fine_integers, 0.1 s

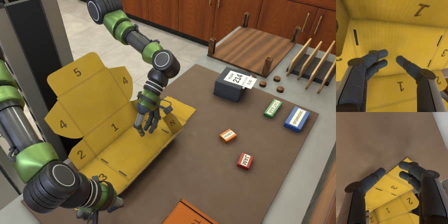R 628 -164 63, -24 7 -97, -51 -86 6, 27, tips 0 -22 146, 12 22 147, -12 22 147. L 480 102 62, 5 -23 -97, 19 -95 23, 16, tips 0 17 146, 12 -16 147, -12 -16 147. Base. Camera 995 -258 733, -54 49 -68, 67 74 0
62837,-16425,6345,-29990,8345,3968,2669,0,-2206,14551,1152,2173,14699,-1152,2172,14693,47998,10245,6167,28919,2907,343,1577,0,1665,14569,1151,-1647,14680,-1151,-1597,14660,0,0,0

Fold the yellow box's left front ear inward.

62836,-16260,6261,-29987,8348,3975,2669,0,-2188,14543,1152,2136,14689,-1151,2162,14709,47818,10141,4299,28798,2899,319,1543,0,1655,14572,1152,-1637,14685,-1152,-1586,14664,-7,0,0
